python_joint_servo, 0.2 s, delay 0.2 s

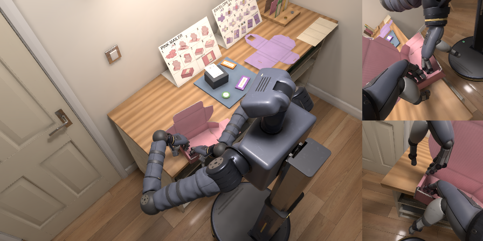R joints 45 7 -101 109 3 -89 120, 335 129 844, 2 35 -93, 99 -12 -2, 96, tips 15 -13 123, 21 104 125, 4 107 125, -13 106 122, -28 102 103. L joints 44 50 -60 109 86 -72 -52, 415 160 911, 1 10 -99, 16 98 10, 33, tips 15 -23 124, 21 -71 126, 4 -71 125, -12 -71 121, -27 -73 109. Torso joints 767. Base. Camera -182 535 2184, 48 -33 -82, -68 -73 -11
right.servo_j([0.790, 0.114, -1.767, 1.897, 0.047, -1.555, 2.101])
right.gripper.move(0.096)
right.move_thumb(0.015, -0.013, 0.123)
right.move_index(0.021, 0.104, 0.125)
right.move_middle(0.004, 0.107, 0.125)
right.move_ring(-0.013, 0.106, 0.122)
right.move_little(-0.028, 0.102, 0.103)
left.servo_j([0.774, 0.879, -1.043, 1.896, 1.509, -1.252, -0.915])
left.gripper.move(0.033)
left.move_thumb(0.015, -0.023, 0.124)
left.move_index(0.021, -0.071, 0.126)
left.move_middle(0.004, -0.071, 0.125)
left.move_ring(-0.012, -0.071, 0.121)
left.move_little(-0.027, -0.073, 0.109)
torso.move(0.767)
base.move(0.000, 0.000, 0.000)

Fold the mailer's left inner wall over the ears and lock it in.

right.servo_j([0.781, 0.134, -1.756, 1.877, 0.084, -1.500, 2.101])
right.move_index(0.021, 0.106, 0.124)
right.move_middle(0.004, 0.108, 0.124)
right.move_ring(-0.018, 0.102, 0.124)
right.move_little(-0.028, 0.104, 0.102)
left.servo_j([0.733, 0.868, -0.984, 1.732, 1.750, -1.283, -1.117])
left.move_thumb(0.015, -0.022, 0.124)
left.move_ring(-0.013, -0.071, 0.121)
